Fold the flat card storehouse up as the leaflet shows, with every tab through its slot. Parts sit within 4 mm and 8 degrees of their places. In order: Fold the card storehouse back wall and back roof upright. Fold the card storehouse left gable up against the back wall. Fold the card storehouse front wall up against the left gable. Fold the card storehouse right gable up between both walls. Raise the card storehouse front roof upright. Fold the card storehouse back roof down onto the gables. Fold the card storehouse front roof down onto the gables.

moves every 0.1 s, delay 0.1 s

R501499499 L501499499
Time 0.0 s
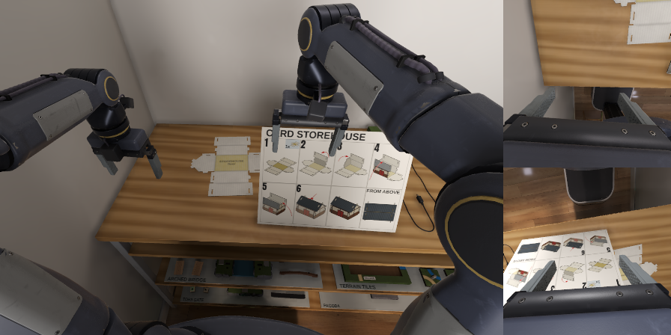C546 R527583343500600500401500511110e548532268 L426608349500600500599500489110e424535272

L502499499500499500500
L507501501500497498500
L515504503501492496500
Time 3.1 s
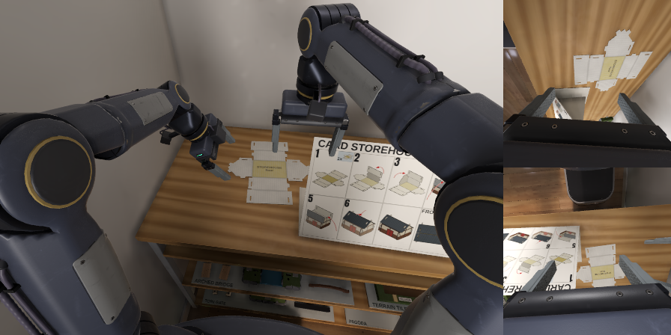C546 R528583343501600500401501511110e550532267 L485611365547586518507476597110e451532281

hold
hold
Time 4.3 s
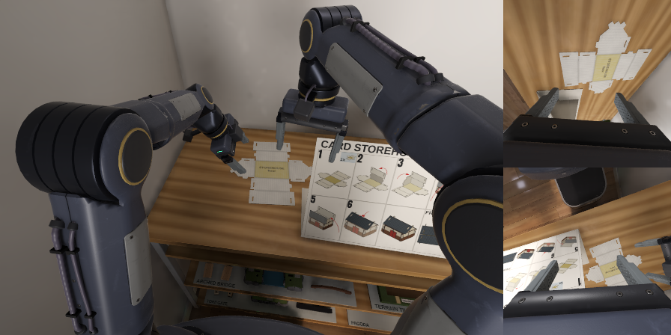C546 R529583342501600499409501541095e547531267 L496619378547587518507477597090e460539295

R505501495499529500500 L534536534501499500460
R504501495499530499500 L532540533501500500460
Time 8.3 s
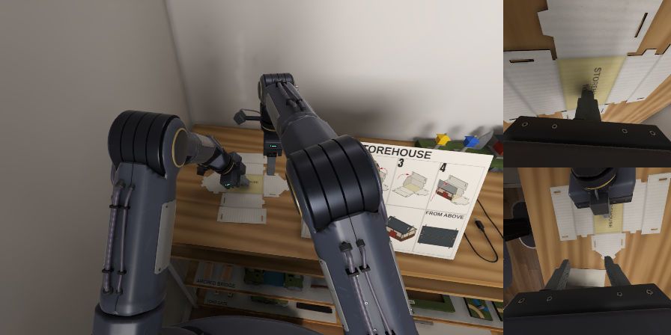C546 R513621369500600495506505600060e523550294 L495658382547586520505475597000e462554315

R488521514 L493503470
R487520513 L493503470
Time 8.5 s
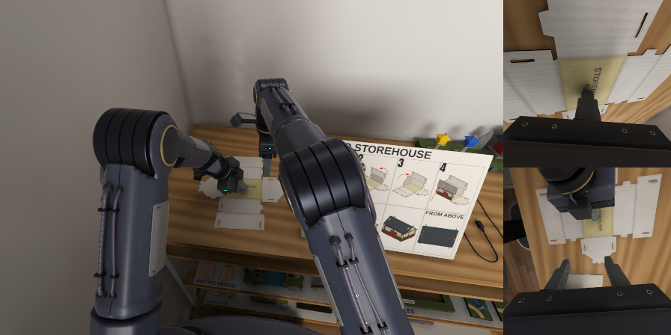C546 R510625372500600495506505600060e521554297 L494658377547586520505475597000e459551313

R487521512 L494503469
R487521510 L494503470
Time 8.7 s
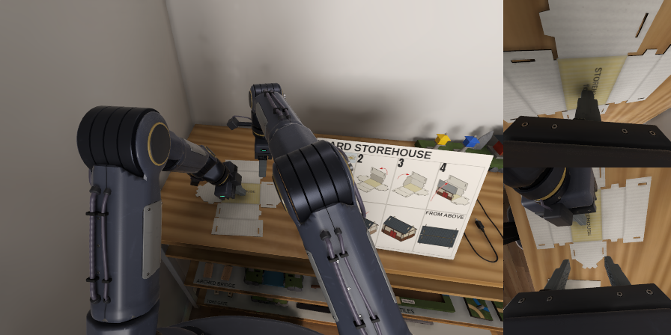C546 R507629375500600495506505600060e520558300 L492658372547586520505475597000e457549310

R487522509 L494503470
R487521508 L494503470
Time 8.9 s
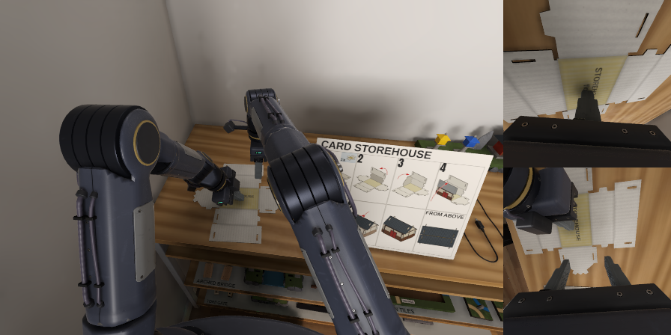C546 R505634377500600495506505600060e518562303 L491658366547586520505475597000e455546308

R487522507 L494503470
R487523507 L493503470
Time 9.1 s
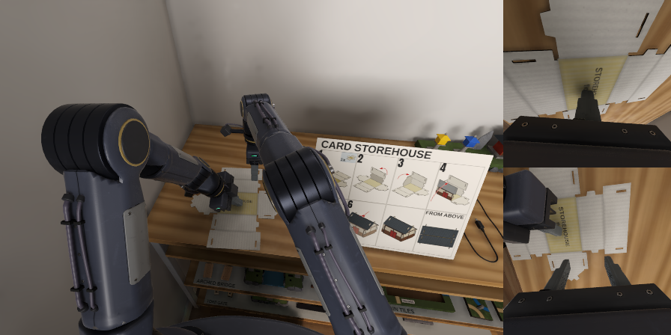C546 R502639379500600495506505600060e517565305 L490658360547586520506475597000e452544305

R487522506 L494503471
R486523506 L494503471e494494490
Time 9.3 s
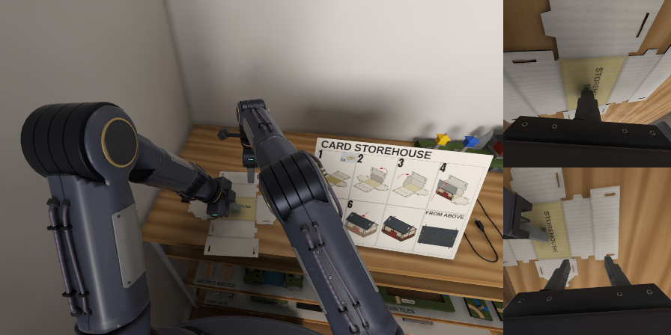C546 R499644381500600495506505600060e516569308 L488658355547586520506475597000e449543303

R487522506500499500500 L495503476e495496493
R488521506 L497503481
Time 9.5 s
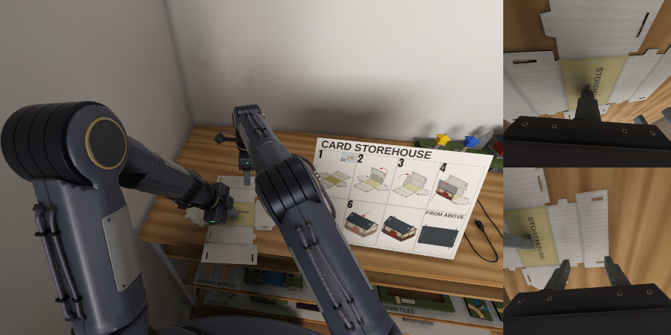C546 R496649383500600495506505600060e515574310 L487658350547586520506475597000e447541300

R490517504
R492513502 L500503495
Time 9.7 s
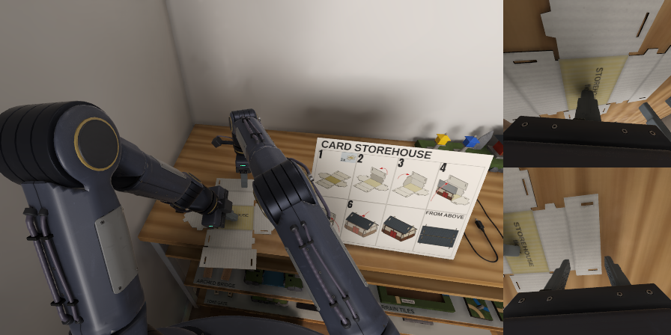C546 R493653384500600495506505600060e514579312 L487658347547586519506475597000e446540299

R497506501
hold
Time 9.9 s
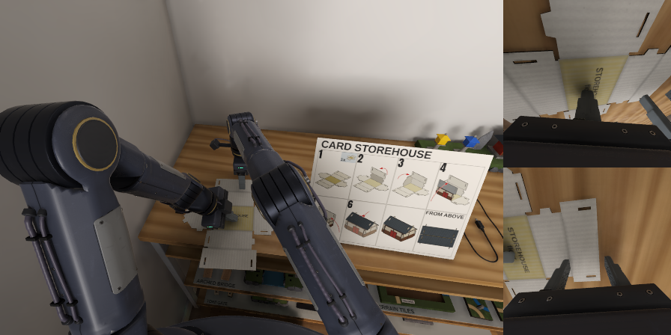C546 R492656384500600495506505600060e513582313 L487658347547586519506475597000e446540299

hold
hold
L500502498
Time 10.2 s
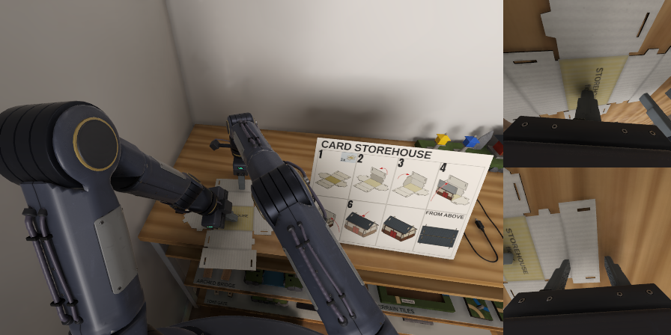C546 R492656385500600495506505600060e513582313 L487658347547586519506475597000e446540299

hold
R501498499
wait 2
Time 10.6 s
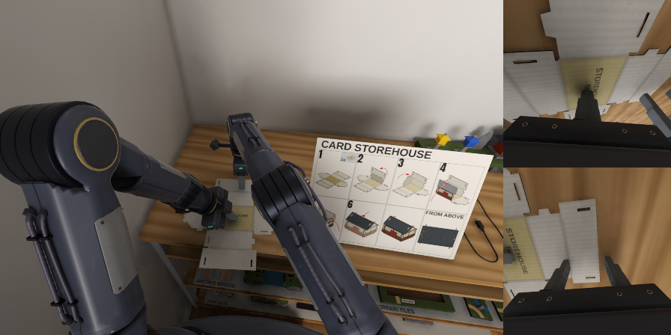C546 R492656385500600495506505600060e513582313 L487658347547586519506476597000e446540299

hold
R498507497
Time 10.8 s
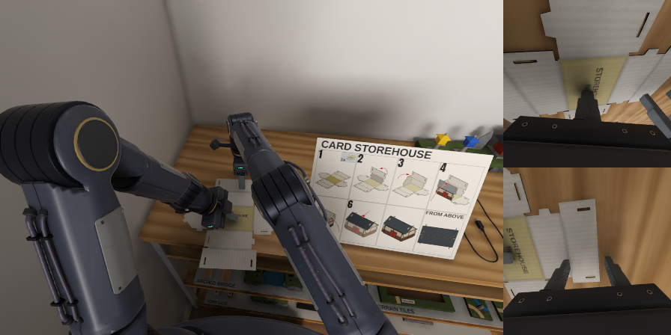C546 R492656385500600495506505600060e513582313 L487658347547586519506476597000e446540299

R495513494501499500500
R496512494
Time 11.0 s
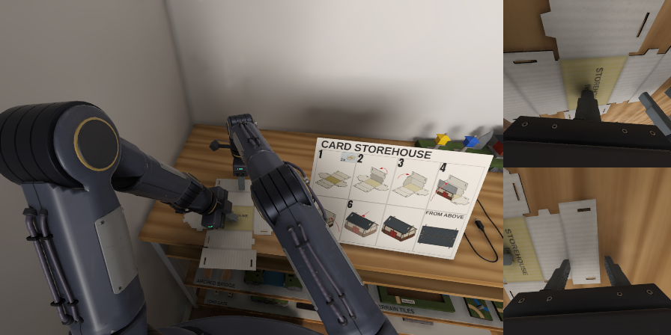C546 R491658384500600495506505600060e513582313 L487658347547586519506476597000e446540299

R498505496
R500502495
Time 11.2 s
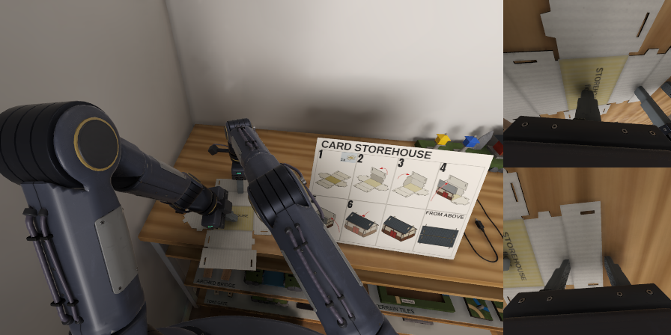C546 R491660383500600496505504600060e511582312 L487658347547586519506476597000e446540299

R500501493
R500501492
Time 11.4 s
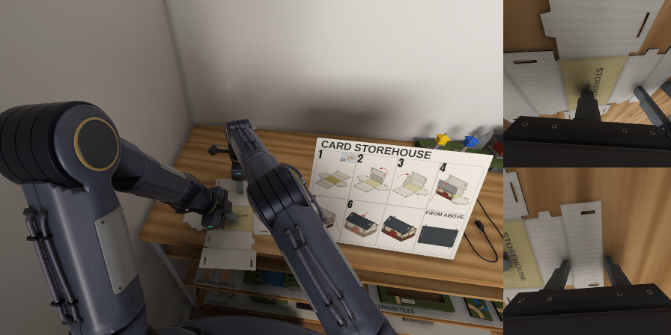C546 R490660383500600497505503600060e511581312 L486658347547586519506476597000e446540299

R500500494
R500497496
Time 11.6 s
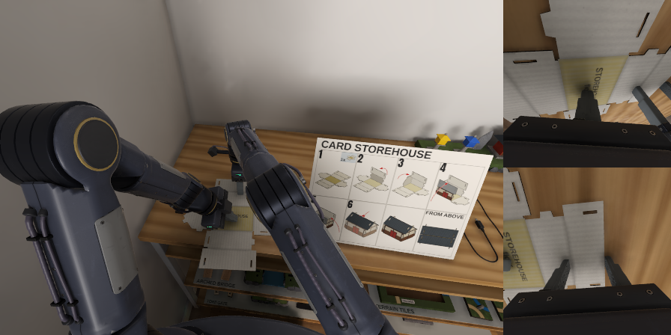C546 R490660382500600497505503600061e511580311 L486658347547586519506476597000e446540299

R500494497
R500495500
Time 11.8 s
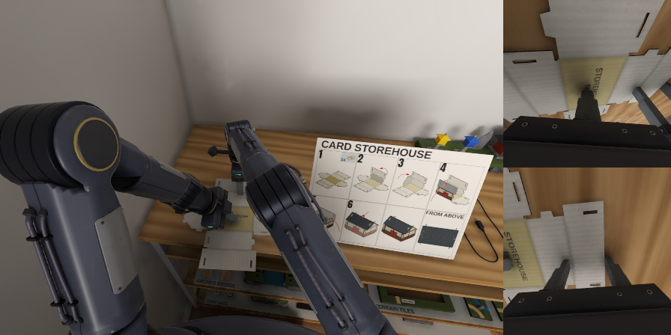C546 R490659382500600497505503600061e511580311 L486658347547586518506476597000e446540298

R501498502
R501503502
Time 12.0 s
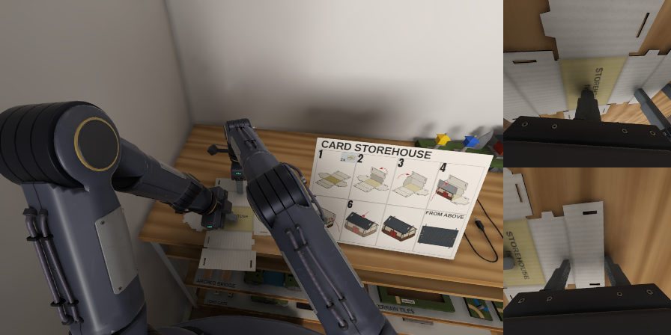C546 R490658382500600496505504600060e511580311 L486658347547586519506476597000e446540299

R501505500
R500503496
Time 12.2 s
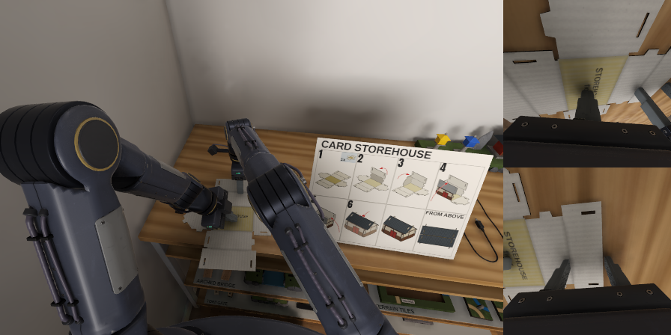C546 R490660383500600496505504600060e511581312 L486658347547586518506476597000e446540299

R501500493
R501496493e496496496
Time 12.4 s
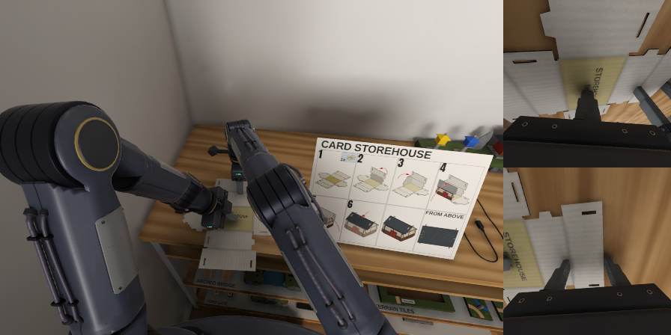C546 R490660382500600496505504600060e511581312 L486659347547586518506476597000e446540299

R501491495
R500485495
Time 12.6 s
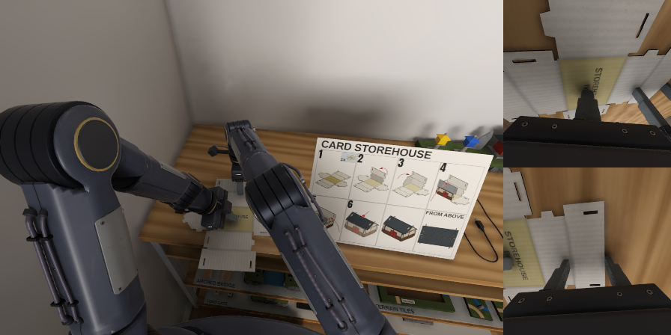C546 R491659381500600497505503600061e510579310 L486658347547586518506476597000e446540298

R500481493
R500478491
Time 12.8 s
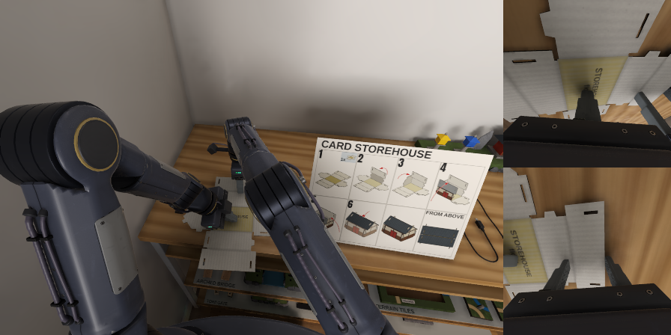C546 R491655381500600497505503600061e510578309 L486658347547586518506476597000e446540298

R500478489
R500485491
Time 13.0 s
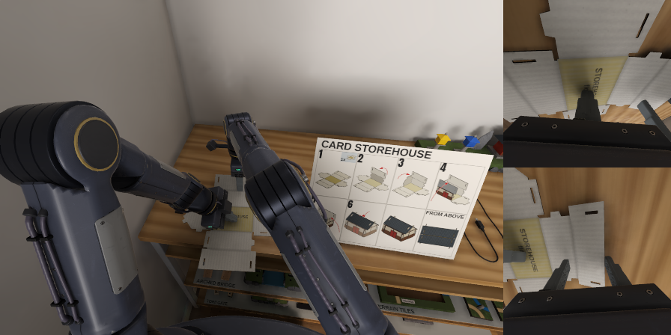C546 R490651380500600497505503600061e510575308 L486658347547586518506476597000e446540298

L501502500
hold
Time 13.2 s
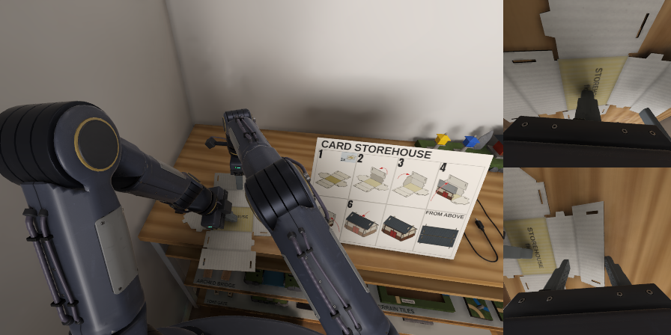C546 R490648379500600497505503600061e510573307 L486658347547586518506476597000e446540299

hold
R502488488497500506500
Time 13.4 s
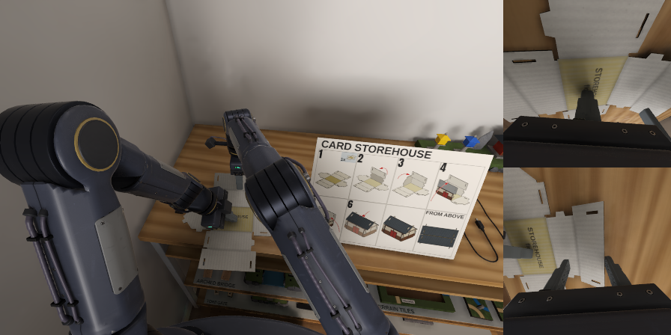C546 R490648379500600497505503600061e510573306 L486658347547586518506476597000e446540298

R505476480495501512500
R506474474497501512500
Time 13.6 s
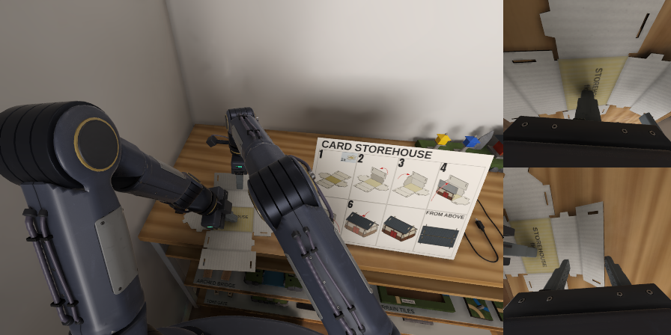C546 R491645377495600495505505600060e512570306 L487658347547586518506476597000e447540298

R504479474500501509500
R501491474503500507500
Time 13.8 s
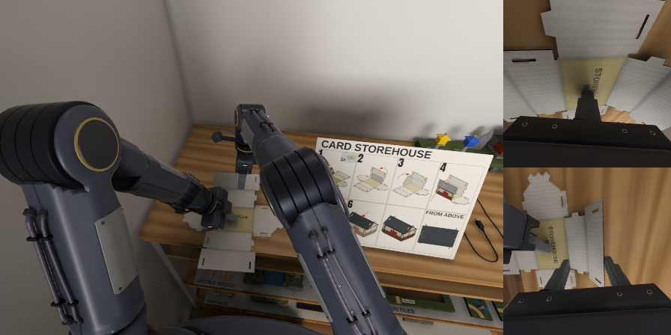C546 R492640372486599494505506600060e516563303 L486658347547586518506476597000e446540299

R502503475505500507470
R506512481506500509500
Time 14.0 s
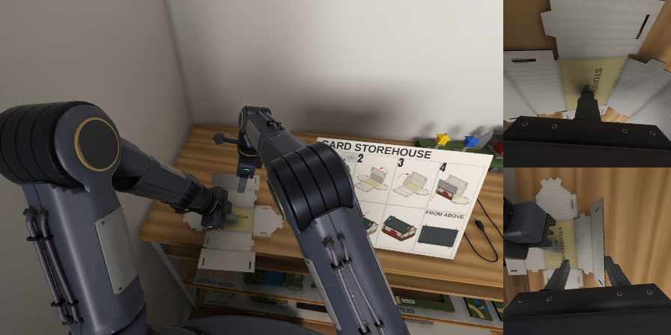C546 R492639367481598497505504600060e518556297 L486658347547586518506476597000e446540299

R510516487506500510460
R509517491503501506460
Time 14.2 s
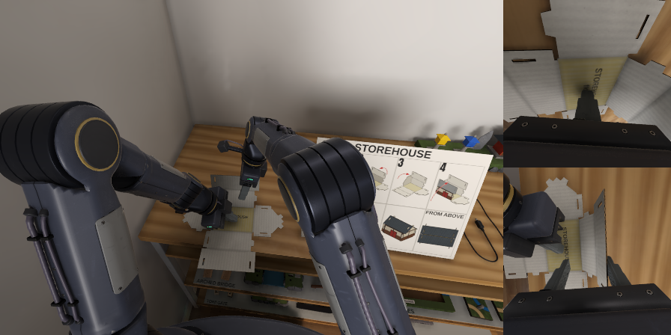C546 R493642363474597502505499600058e521551294 L486658347547586518506476597000e446540299

R504516490501500502464
R500510492
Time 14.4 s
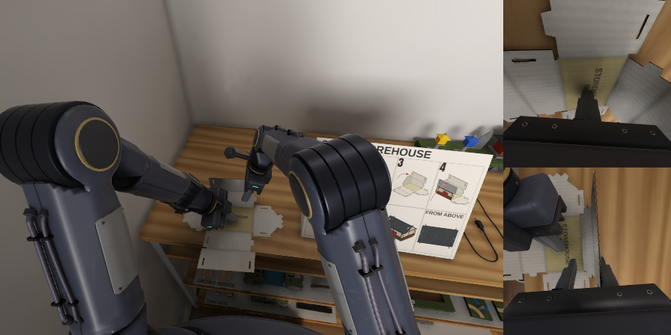C546 R494646361471596504506498600029e524549293 L486658347547586518506476597000e446540299

R500504494500500500500
hold
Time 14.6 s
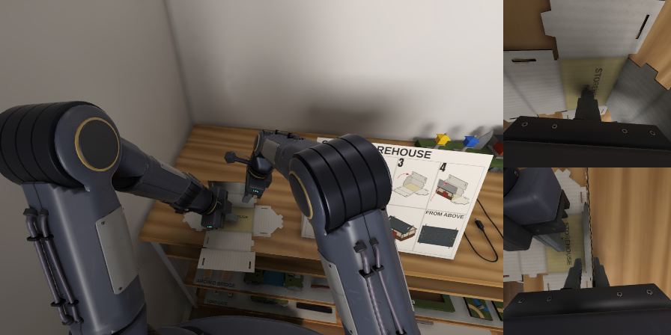C546 R494648360471596504505497600015e524549293 L486658347547586518506476597000e446540299

hold
hold
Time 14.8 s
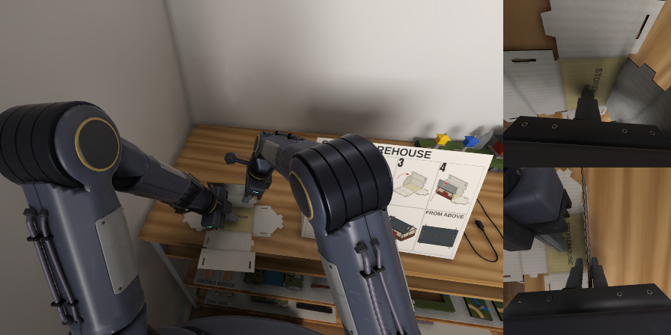C546 R494648360471596504505498600015e524549293 L486658347547586518506476597000e446540299

R500500499500500500485
hold
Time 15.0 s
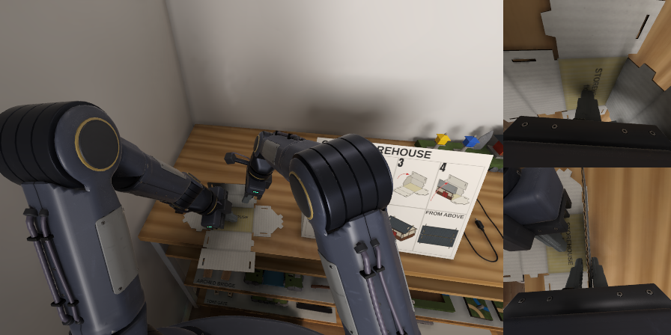C546 R494648360471596504505498600008e524549293 L486658347547586518506476597000e446540299

hold
hold
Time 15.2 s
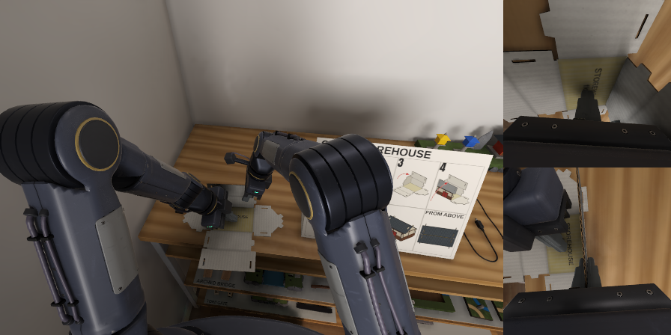C546 R494648360471596504506498600002e524549293 L486658347547586518506476597000e446540299

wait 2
L495494498
R501500499500500500500 L488486498
R502500497500503500500 L481481503500503502500
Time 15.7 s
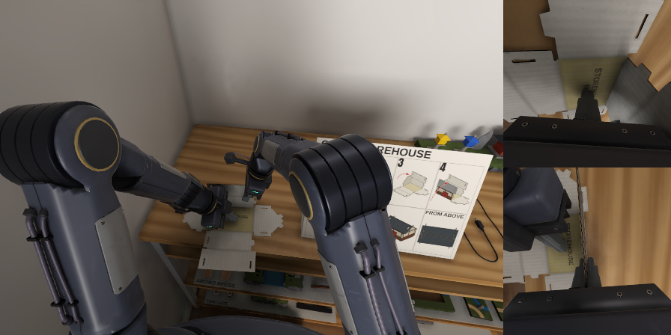C546 R494648359471596504506498600002e524549293 L486658347547586518506476597000e446540298

R503500495501507501500e496496494 L479483509500507504500
R504500493501511501500e496494491 L481488512499511506500
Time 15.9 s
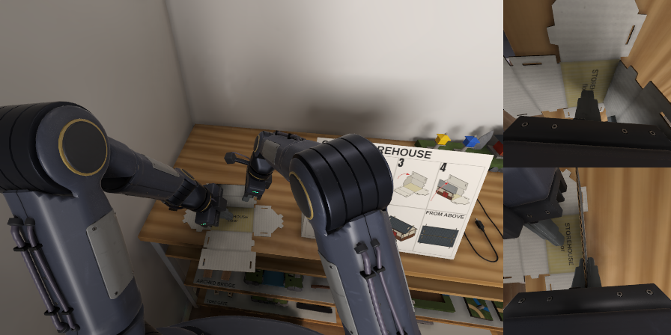C546 R495648359471596504507498600002e524549292 L482654347546587518508476597000e445538294

R505500492501512501500e498494490 L483493513498514507500
R505500492500513501500 L483495515498516508500
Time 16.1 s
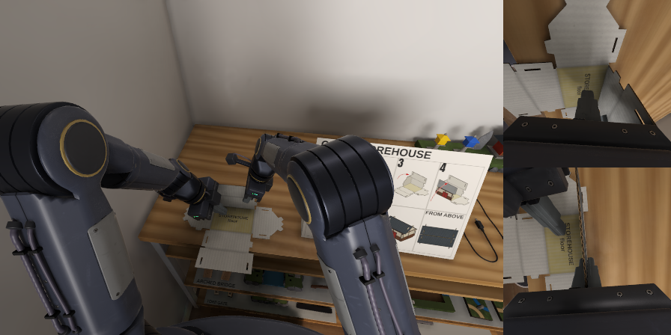C546 R495648358471595507515497599002e523548290 L478652350544589514516477596000e446538294

R505500492500513501500 L482495516498516508500
R505500491501514501500 L481495517498516508500
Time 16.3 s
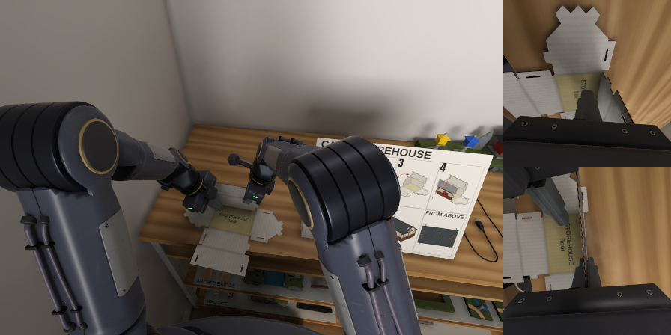C546 R496648357471595510524497597002e523546288 L474650353540591508528480594000e448539296

R505500491501514502500 L481496517498516508500
R505500491500513502500 L482497516498516508500
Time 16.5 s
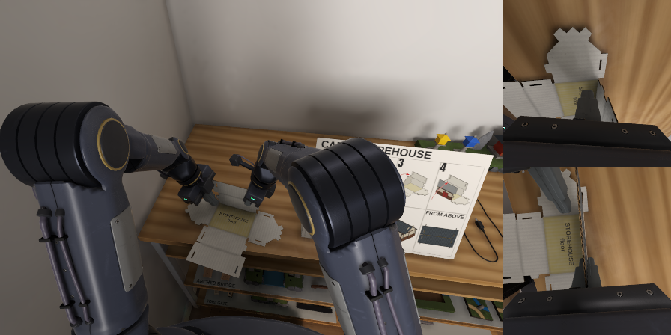C546 R497648355471595513533497594002e523545285 L470649357536593502540483590000e450540299

R505501492500513501500 L483498517498516508500
R505501492501513501500 L481500519500511510500
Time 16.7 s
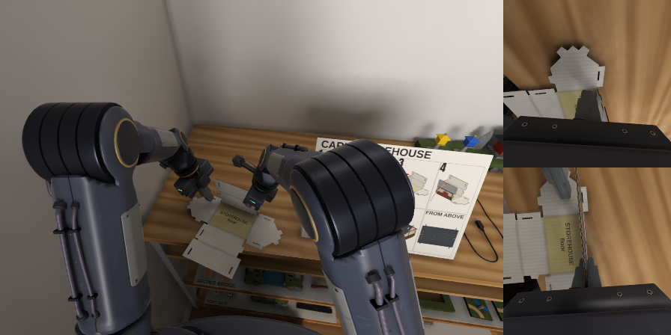C546 R498647354471594516542497591002e523543283 L466649361530595496551487585000e452542303

R505501491501513501500 L478503522503506513500
R505501492500512501500 L477507523505502515500
